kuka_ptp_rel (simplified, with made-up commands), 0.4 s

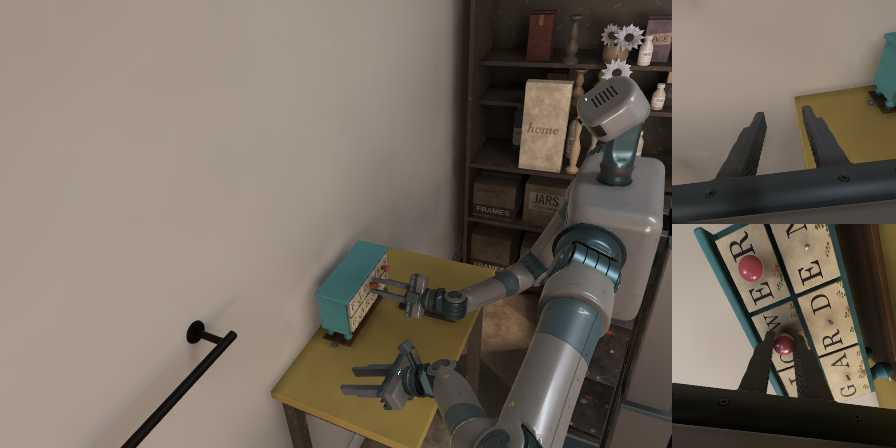R joints 18 10 -58 97 -65 -59 22, 658 2 149, 100 1 0, 0 51 -86, 25. L joints 22 88 -64 139 -21 -52 -78, 512 429 230, 90 0 -43, 0 -100 0, 48. Torso joints 870. Base. Camera 54 1116 1199, 46 -71 -53, -87 -48 -11

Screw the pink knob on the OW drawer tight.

R: PTP_REL {A1 -1.41, A2 -1.06, A3 2.03, A4 -0.13, A5 -1.36, A6 1.74, A7 12.09}
R: GRIP(36.6)
L: PTP_REL {A1 0.04, A2 0.01, A3 0.04, A4 0.10, A5 0.12, A6 -0.07, A7 -0.11}
